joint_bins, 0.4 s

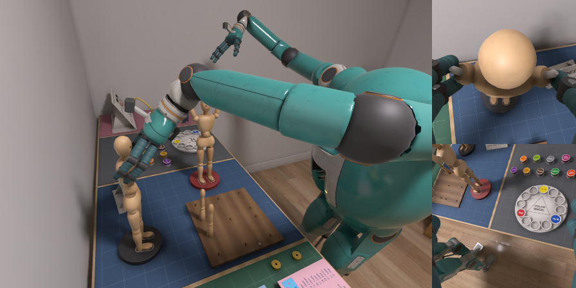R joints 42 91 5 67 123 -99 60, 442 -500 419, 43 61 -67, 61 -74 -28, 126, tips 0 -75 146, 12 74 147, -12 74 147. L joints 102 51 -82 75 -112 66 -29, 702 193 292, 65 8 -75, 13 -99 1, 89, tips 0 55 146, 12 -52 146, -12 -50 146. Torso joints 482. Base. Camera 533 623 584, -5 -87 -49, -100 4 4

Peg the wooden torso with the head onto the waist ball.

128 128 128 128 128 128 128 255 128 128 128 128 128 128 128 128 128 125 128 127 129 125 126 130 149 128 128 128 128 128 128 128 128 128 128 128 128 128
